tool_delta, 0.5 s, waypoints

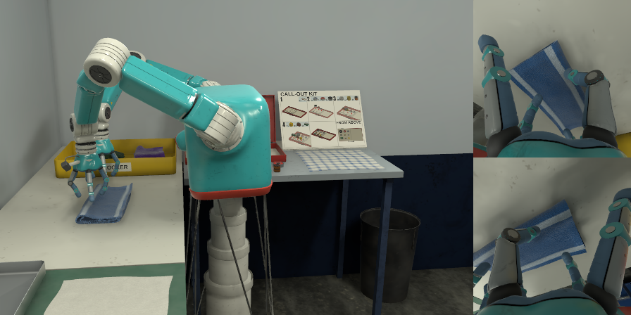R -461 491 1595, 1 100 -1, 94 -1 34, 52, tips 0 -33 124, 96 0 109, 0 33 123, -95 0 110. L -447 489 1395, 1 100 -1, -94 1 -34, 52, tips 0 33 123, 91 0 113, 0 -32 124, -96 0 108. Base. Camera 573, 0 26 97, 100 0 0

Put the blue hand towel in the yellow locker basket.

R500503555499500500499t500501500i500500500m500499500r498500498 L500496558500500500501t500499500i503500497m500500500r500500501 B500500500
